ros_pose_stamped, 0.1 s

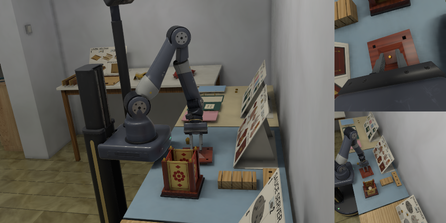R 324 25 55, 9 -59 -81, -99 -15 0, 31. Base. Camera 695 -1394 777, -31 89 -34, 95 30 -10
pose: {position: {x: 0.3240, y: 0.0245, z: 0.0546}, orientation: {x: 0.721, y: -0.618, z: 0.238, w: 0.202}}
gripper: {position: 0.0314}
base: {forward: 0.0000, left: 0.0000, turn_left: 0.000}

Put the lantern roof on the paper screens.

pose: {position: {x: 0.3238, y: 0.0226, z: 0.0687}, orientation: {x: 0.722, y: -0.618, z: 0.238, w: 0.202}}
gripper: {position: 0.0000}
base: {forward: -0.0002, left: 0.0000, turn_left: 0.000}
